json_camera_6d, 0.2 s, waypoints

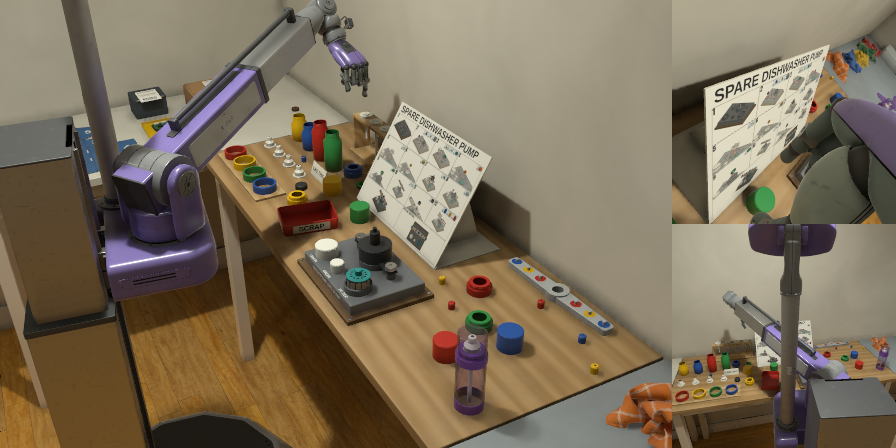R 55 -363 2029, 4 87 50, 67 34 -66, 28, tips 15 15 122, 15 80 123, 6 36 87, -9 32 78, -18 32 70. Base. Camera 1856, -5 -86 -50
{"arm": {"position": [0.055, -0.363, 2.029], "rotation": [0.740, -0.362, 0.567, 0.671, 0.342, -0.658], "gripper": 0.028, "thumb": [0.015, 0.015, 0.122], "index": [0.015, 0.080, 0.123], "middle": [0.006, 0.036, 0.087], "ring": [-0.009, 0.032, 0.078], "little": [-0.018, 0.032, 0.070]}, "base": [0.000, 0.000, 0.000]}

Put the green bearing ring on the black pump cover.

{"arm": {"position": [0.062, -0.327, 2.080], "rotation": [0.763, -0.352, 0.542, 0.645, 0.360, -0.673], "gripper": 0.028, "thumb": [0.015, 0.015, 0.122], "index": [0.015, 0.080, 0.123], "middle": [0.006, 0.036, 0.087], "ring": [-0.009, 0.032, 0.078], "little": [-0.018, 0.032, 0.071]}, "base": [0.000, 0.000, 0.000]}
